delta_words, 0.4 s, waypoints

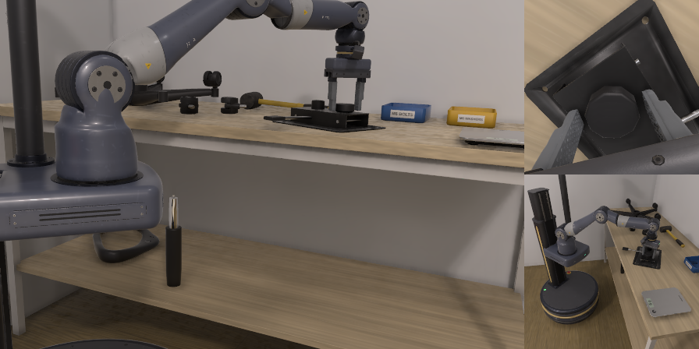R 219 100 1319, 0 100 2, -92 1 -39, 66. Camera 956, 1 21 98, 100 -3 0

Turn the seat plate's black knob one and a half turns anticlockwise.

R right 0 tipaway 0 close 20
